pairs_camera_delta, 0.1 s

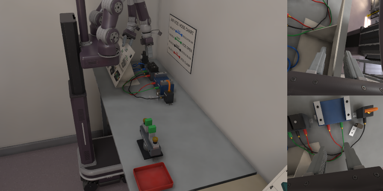R 38 -277 1636, 13 88 45, 30 40 -86, 42. L -130 -376 1841, -22 96 -19, -82 -28 -50, 42. Base. Camera 897, 2 -85 -53

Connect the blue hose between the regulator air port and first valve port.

R: position x=+0 y=+0 z=+0 | L: position x=-1 y=+1 z=+0 rotation rx=+0.1 ry=+0.0 rz=+0.0
